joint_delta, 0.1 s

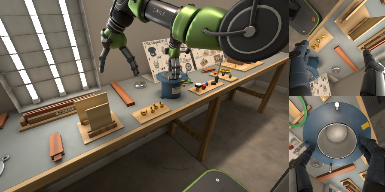R joints -35 10 79 -37 -73 -109, 505 0 144, -1 0 -100, -87 50 1, 110, tips 0 -64 145, 12 63 147, -12 64 147. L joints 12 -6 114 -20 -72 -150, 462 337 243, 0 0 -100, 74 67 0, 126, tips 0 75 145, 12 -74 147, -12 -74 147. Torso joints 835. Base. Camera -40 537 428, 73 -46 -50, -55 -83 -4

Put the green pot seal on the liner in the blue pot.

R500496546507466474503t500498500i500501500m500500500 B500500500
